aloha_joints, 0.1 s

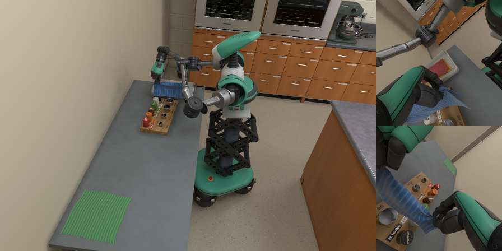R joints 78 15 -44 83 78 -88 -38, 543 34 212, 17 4 -99, 0 100 4, 1, tips 15 34 125, 24 51 126, 5 50 125, -10 43 56, -22 42 51. L joints 95 48 -66 123 107 -76 -14, 360 33 223, 4 4 -100, -1 100 4, 0, tips 14 -42 122, 24 -55 125, 6 -55 124, -10 -43 56, -22 -42 51. Torso joints 229. Base. Camera 213 1695 1190, 4 -78 -62, -99 -11 7
[1.664, 0.838, -1.143, 2.145, 1.867, -1.321, -0.240, 0.00, 0.014, -0.042, 0.122, 0.024, -0.055, 0.125, 0.006, -0.055, 0.124, -0.010, -0.043, 0.056, -0.022, -0.042, 0.051, 1.364, 0.256, -0.765, 1.445, 1.357, -1.539, -0.655, 0.01, 0.015, 0.034, 0.125, 0.024, 0.051, 0.126, 0.005, 0.050, 0.125, -0.010, 0.043, 0.056, -0.022, 0.042, 0.051, 0.229, 0.000, 0.000, 0.000]

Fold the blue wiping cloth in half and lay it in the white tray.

[1.684, 0.756, -1.177, 2.114, 1.817, -1.329, -0.183, 0.00, 0.017, -0.054, 0.118, 0.023, -0.048, 0.123, 0.006, -0.049, 0.121, -0.010, -0.042, 0.056, -0.021, -0.042, 0.052, 1.327, 0.303, -0.729, 1.472, 1.384, -1.533, -0.685, 0.00, 0.016, 0.052, 0.118, 0.021, 0.041, 0.122, 0.005, 0.042, 0.121, -0.010, 0.043, 0.056, -0.021, 0.042, 0.051, 0.229, 0.000, 0.000, 0.000]
